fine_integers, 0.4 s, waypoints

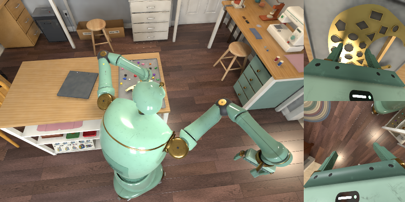R 258 -565 193, 0 0 -100, 0 100 0, 110. L 421 171 35, 0 0 -100, -65 76 0, 68. Base. Camera -139 -261 1009, 45 30 -84, 56 -83 0
25766,-56547,19340,4,-31383,1,11000,42102,17121,3462,-10840,29479,43,6776,0,0,0

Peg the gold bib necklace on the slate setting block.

25787,-56554,19308,2,-31383,2,11000,42108,17063,3397,-10838,29478,43,4476,10,-9,-2
